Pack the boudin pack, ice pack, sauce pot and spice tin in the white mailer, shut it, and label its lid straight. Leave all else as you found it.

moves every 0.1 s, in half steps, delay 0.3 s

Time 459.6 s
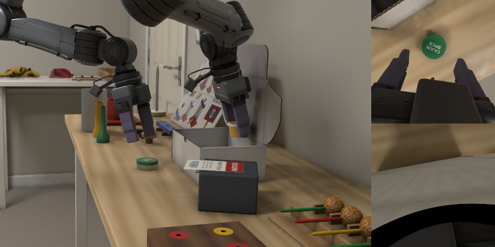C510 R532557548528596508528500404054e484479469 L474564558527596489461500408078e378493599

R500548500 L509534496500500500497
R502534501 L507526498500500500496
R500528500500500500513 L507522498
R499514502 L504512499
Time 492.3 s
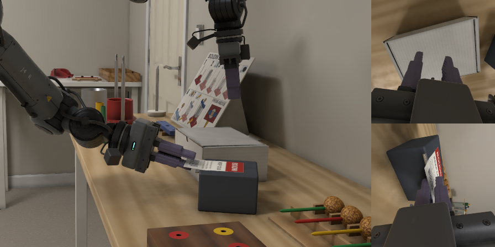C510 R504559496596526489526403497010e410490458 L529534560514599498485500401035e465462610

hold
hold
hold
R492476506501490496500
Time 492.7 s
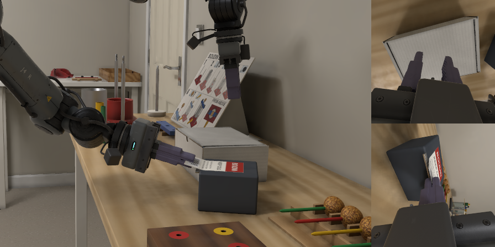C510 R504559496596526489526403497000e410490458 L529534560514599498485500401035e465462610

R487454517500480494500
R490452537501474490500
R501456561501470488500
R514466581501468488500
R522480592501470488500
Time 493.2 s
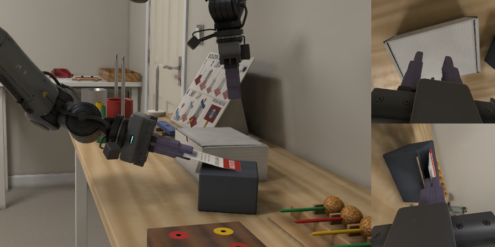C510 R502552499597523498523403499000e409488450 L529534560514599498485500401035e465462610

R522488596501476490500
R517492599500482492500
R514496596499490496500
R512498595501496498500
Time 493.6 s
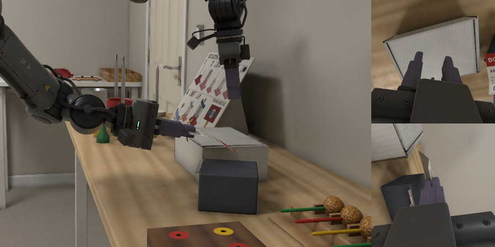C510 R505546514597514518514401502000e414489449 L529534560514599498485500401035e465462610

R512498595
R511500591
R509500577
R507500562
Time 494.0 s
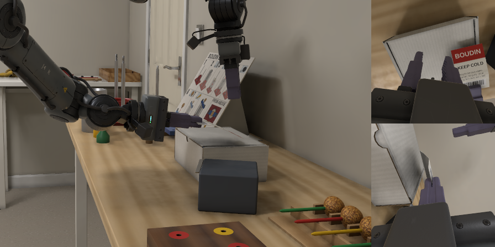C510 R508545539596510527510401503000e420494466 L529534560514599498485500401035e465462610

R505500535
hold
hold
hold
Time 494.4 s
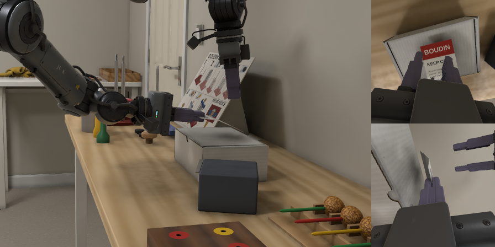C510 R510545554596510527510401503000e421495478 L529534560514599498485500401035e465462610

hold
hold
hold
hold
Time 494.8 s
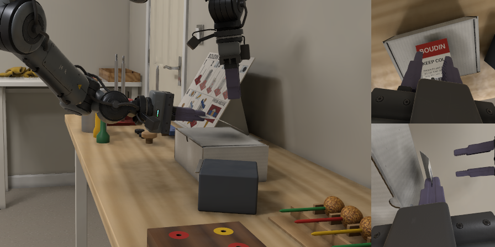C510 R510545555596510527510401503000e422495479 L529534560514599498485500401035e465462610

R501500498
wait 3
R500510500498500506500 L502528501
R500522500497498512500 L504556501
R498526499496498513500 L501572502
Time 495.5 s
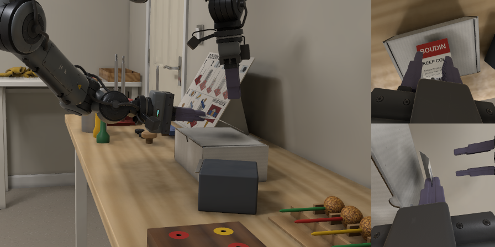C510 R510545555596510527510401503000e422495478 L529534560514599498485500401035e465462610

R498526499496500513500 L503576503
R500524500496500513500 L503566503
R500522500497500512500 L502548501
R500512500498500508500 L502534499
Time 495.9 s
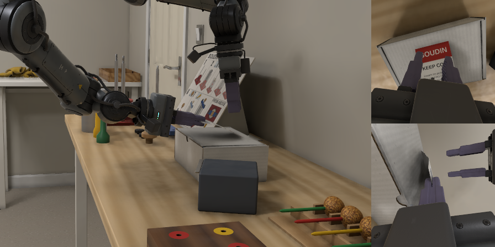C510 R510549555595517528517402505000e422495478 L530544560514599498485500401035e464464609

R499504502499500502513 L500526500
R500500500500500500500 L499514502
hold
hold
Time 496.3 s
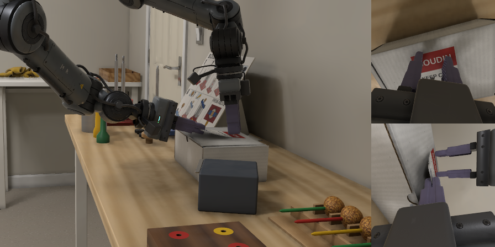C510 R510553555593526527525403507000e422495478 L530556561514599498485500401035e463466606

hold
R498500499
R496500499
R481498494
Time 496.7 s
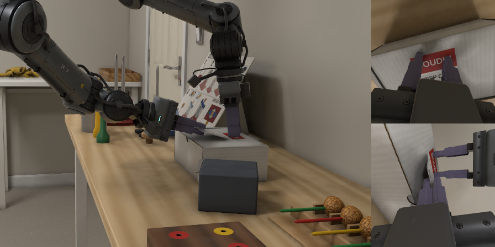C510 R510553555593526527525403507012e422495478 L530557561514599498485500401035e463466605

R462496487
R453492476
R453488461500500500540e474494453 L498506501
R462478443500500500540e478492433 L494494500
